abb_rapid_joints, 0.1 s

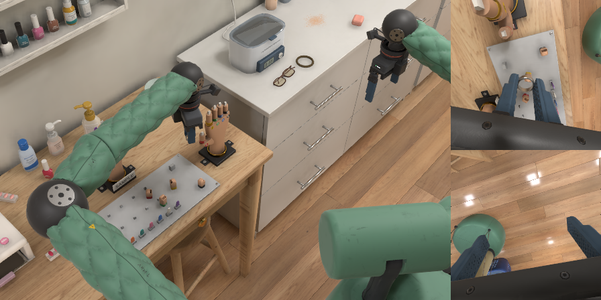R joints -66 83 95 120 102 -116 25, 464 -629 267, 0 0 -100, 0 -100 0, 110. L joints 109 12 -100 89 109 -84 -39, 755 -153 182, 0 0 -100, -92 40 0, 22. Torso joints 483. Base. Camera -106 528 1313, 49 -47 -74, -68 -73 1
T_ROB_R: MoveAbsJ [-65.9,82.6,94.8,120.2,102.3,-116.0,25.4], vmax, fine, tool0;
T_ROB_R: g_MoveTo 110.0;
T_ROB_L: MoveAbsJ [109.1,12.3,-100.4,89.3,108.5,-83.9,-39.1], vmax, fine, tool0;
T_ROB_L: g_MoveTo 22.1;
Set_torso [482.6];
Set_base [0.0,0.0,0.0];

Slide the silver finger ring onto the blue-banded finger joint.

T_ROB_L: MoveAbsJ [110.7,7.9,-99.7,83.7,110.9,-85.6,-32.6], vmax, fine, tool0;
T_ROB_L: g_MoveTo 0.0;
Set_base [0.0,0.1,0.0];
